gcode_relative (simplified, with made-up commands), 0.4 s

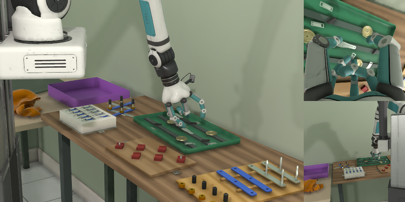R 500 345 59, 36 1 -93, -25 -96 -11, 49, tips 0 -60 147, 56 -18 146, -12 -17 93, -10 14 148, -17 -6 148. Camera 193 -1296 634, 11 95 -29, 99 -11 1

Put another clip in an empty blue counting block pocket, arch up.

G91 G1 X-89.8 Y42.8 Z12.0 A-0.6 B1.4 C8.4 S48.1
